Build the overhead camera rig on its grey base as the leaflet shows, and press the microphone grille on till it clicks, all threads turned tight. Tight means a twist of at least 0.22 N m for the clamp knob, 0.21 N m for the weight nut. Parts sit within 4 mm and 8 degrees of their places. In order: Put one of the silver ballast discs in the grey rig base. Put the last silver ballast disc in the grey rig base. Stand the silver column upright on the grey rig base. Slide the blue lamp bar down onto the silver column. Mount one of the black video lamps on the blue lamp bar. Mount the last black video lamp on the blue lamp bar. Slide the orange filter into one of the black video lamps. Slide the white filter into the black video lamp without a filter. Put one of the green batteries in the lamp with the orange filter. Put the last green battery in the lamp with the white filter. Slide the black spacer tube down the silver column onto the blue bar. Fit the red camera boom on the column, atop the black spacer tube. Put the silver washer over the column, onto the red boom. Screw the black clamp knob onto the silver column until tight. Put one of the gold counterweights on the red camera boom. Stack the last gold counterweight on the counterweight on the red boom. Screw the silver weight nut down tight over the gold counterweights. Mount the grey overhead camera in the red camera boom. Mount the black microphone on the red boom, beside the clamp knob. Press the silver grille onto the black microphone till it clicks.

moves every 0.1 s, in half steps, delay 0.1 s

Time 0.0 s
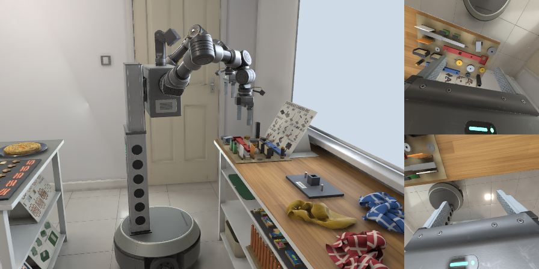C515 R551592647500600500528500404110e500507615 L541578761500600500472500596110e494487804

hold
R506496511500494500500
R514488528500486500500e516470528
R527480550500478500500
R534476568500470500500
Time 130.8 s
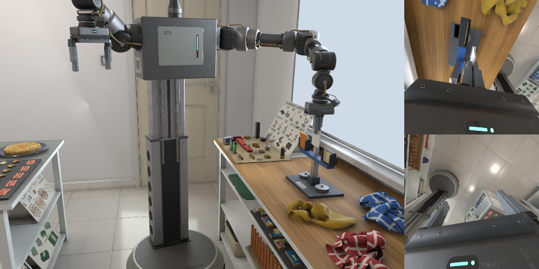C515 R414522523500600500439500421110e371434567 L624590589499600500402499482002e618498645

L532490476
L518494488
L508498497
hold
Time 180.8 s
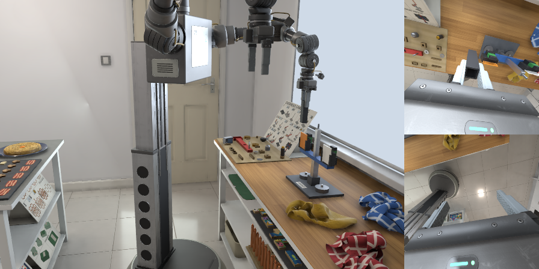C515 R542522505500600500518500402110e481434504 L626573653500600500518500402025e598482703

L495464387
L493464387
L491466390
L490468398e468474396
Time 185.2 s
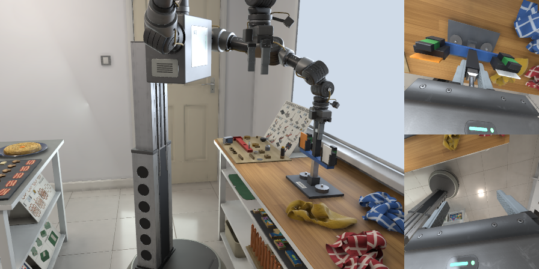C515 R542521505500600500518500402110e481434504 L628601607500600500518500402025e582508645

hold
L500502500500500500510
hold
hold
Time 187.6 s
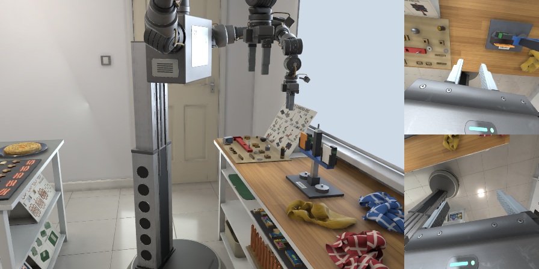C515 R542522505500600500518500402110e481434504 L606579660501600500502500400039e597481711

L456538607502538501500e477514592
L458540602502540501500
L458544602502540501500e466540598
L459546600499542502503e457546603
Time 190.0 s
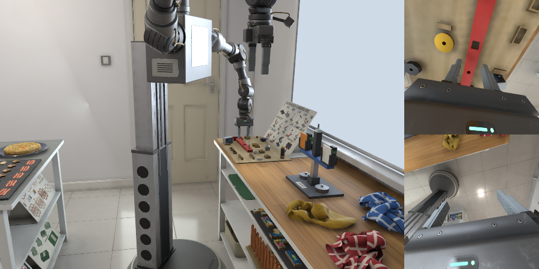C515 R542521505500600500518500402110e481433504 L565645763500600500402500482045e552516777

hold
hold
hold
L501520498
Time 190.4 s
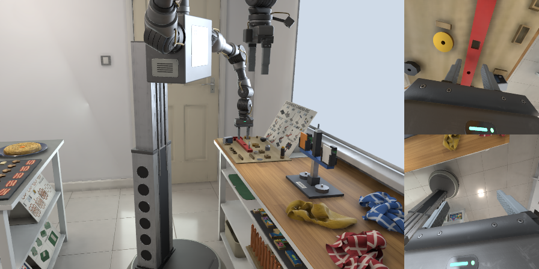C515 R542521505500600500518500402110e481433504 L565646763500600500402500482045e552516776

L501540498
L499548497
L498542499
L500526500
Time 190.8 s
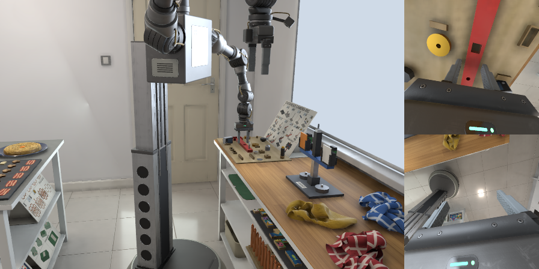C515 R542522505500600500518500402110e481433504 L565654763500600500402500482045e555523772

hold
hold
L498498499500500500493
hold
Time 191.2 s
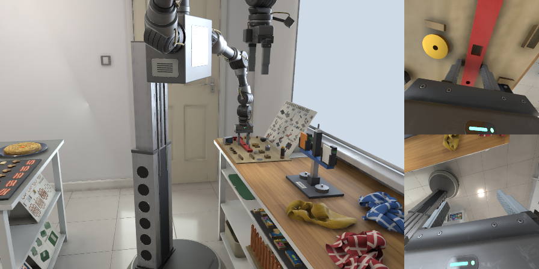C515 R542521505500600500518500402110e481433504 L565655763500600500402500482045e555524772

hold
hold
L500500500500500500462
hold
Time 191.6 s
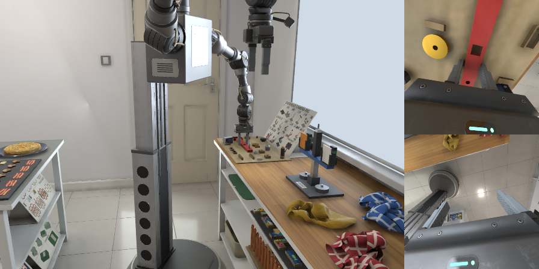C515 R542521505500600500518500402110e481433504 L565655763500600500402500482031e555524772

hold
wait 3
L501478498500498500500
L502456490500496500500
L510436472500488500500
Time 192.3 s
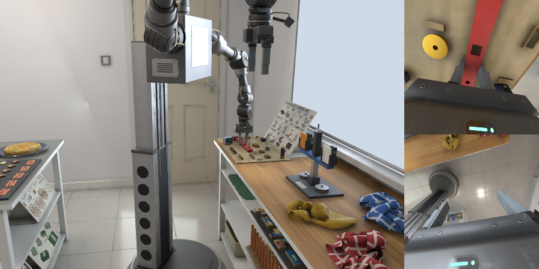C515 R542522505500600500518500402110e481433504 L565653763500600500402500481031e554521774

L515430448500482500500
L523428423500476500500
L528432408500474500500
L528438401500472500500
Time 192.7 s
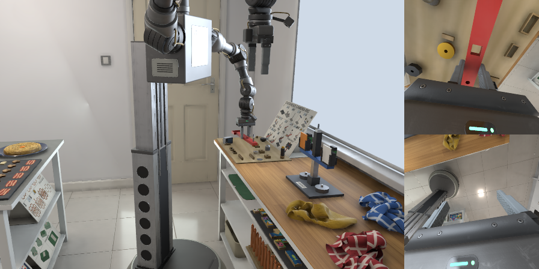C515 R542521506500600500518500402110e481433504 L569639751500600500405500468031e554514776

L529442399500470500500
L530446396497468501500e545496469
L530448396497466501500
L531448394500466500500
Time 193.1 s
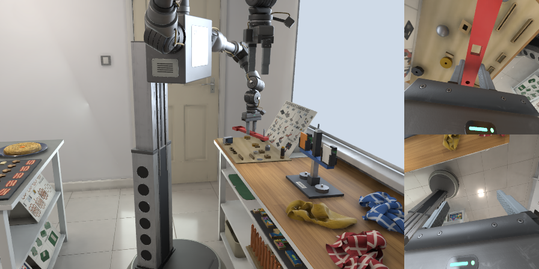C515 R542521505500600500518500402110e481433504 L574628731500600500414500449031e562513771

L531450394500464500500
L532452392500464500500
L531454394500464500500
L529454393500462500500e571496413
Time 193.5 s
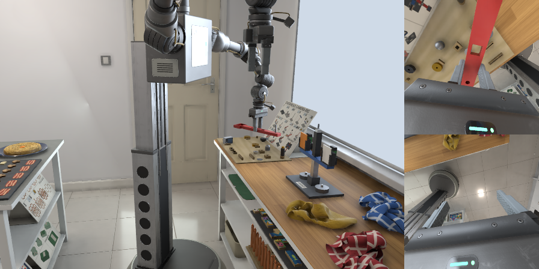C515 R542522505500600500518500402110e481433504 L581618709500600500430500429031e574514758

L530452391500462500500
L532454392500462500500
L532456392500462500500
L532456392500462500500
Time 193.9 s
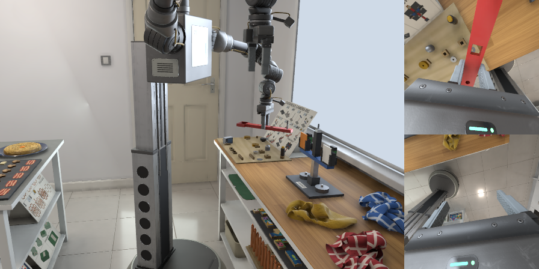C515 R542522505500600500518500402110e481433504 L586610691500600500448500415031e584512745

L529456393500464500500e548472394
L530456391500464500500e545456391
L531456389500464500500e539448386
L531456389500466500500e528454390
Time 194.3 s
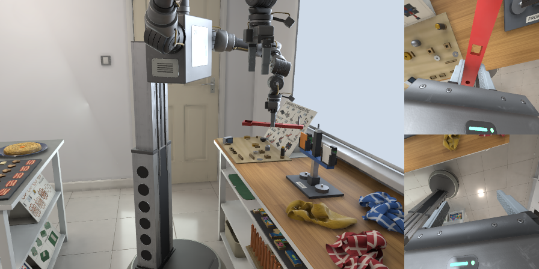C515 R542522505500600500518500402110e481433504 L593600666500600500475500403031e596505718

L530456391500468500500e519460397
L532456392498470499500e512460399
Re498500499 L532456392498470499500e505456394
L531458394500472500500e499458393
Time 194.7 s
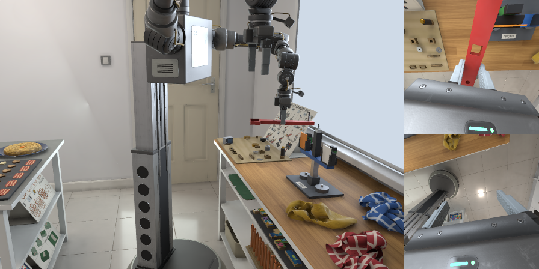C515 R542522505500600500518500402110e481433504 L600592644500600500498500400031e599496696

L529458393500474500500e490454390
L529458393499478497500e484462394
L529460399499484497500e480474403
L522468420e479486420
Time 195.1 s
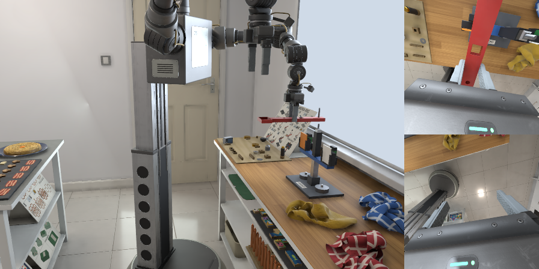C515 R542521505500600500518500402110e481433504 L606583622500600500515500401031e596489675

L517478442500496500500e483492441
L513484464e485494457
L506492481
L503496493
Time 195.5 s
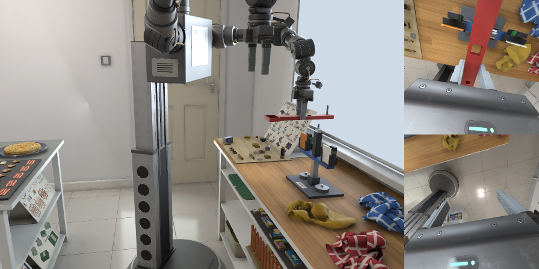C515 R542522505500600500518500402110e481433504 L609579612500600500518500402031e593488666

hold
hold
hold
L517502490
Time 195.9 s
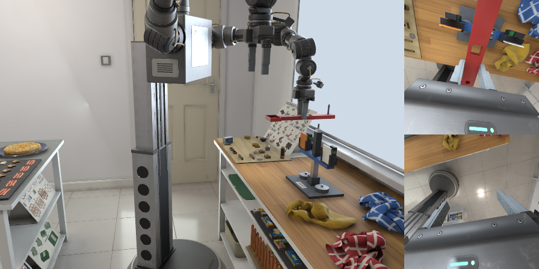C515 R542522505500600500518500402110e481433504 L609579611500600500518500402031e593488665

L535504478
L542508472
L537512474
L522514483
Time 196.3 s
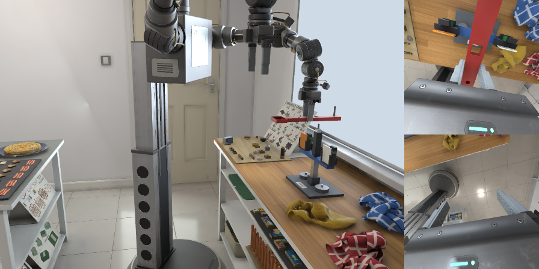C515 R542522505500600500518500402110e481433504 L616581606499600500518500402031e590490657

L509516495
L499518502
L498522504
L499528502
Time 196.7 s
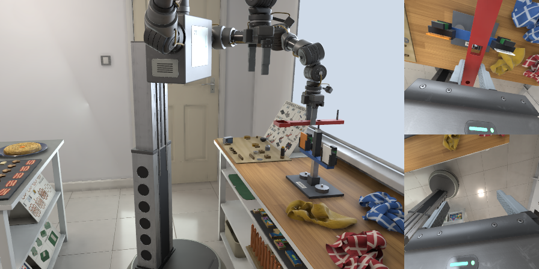C515 R542521505500600500518500402110e481433504 L618585605500600500518500402031e589494655

L500532500
L501528498
L501520498
L499512502
